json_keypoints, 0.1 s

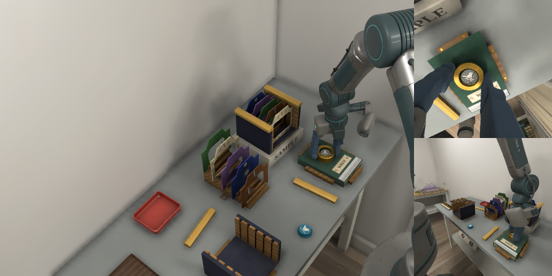R 513 -265 50, -5 -7 -100, -54 -84 9, 55. Base. Camera -78 592 1159, 58 -38 -72, -61 -79 -8
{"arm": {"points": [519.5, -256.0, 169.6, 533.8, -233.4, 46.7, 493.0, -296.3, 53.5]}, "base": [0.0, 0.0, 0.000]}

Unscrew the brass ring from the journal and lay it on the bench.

{"arm": {"points": [520.1, -255.2, 182.9, 531.7, -236.6, 60.5, 496.2, -291.3, 66.3]}, "base": [0.1, 0.1, 0.000]}
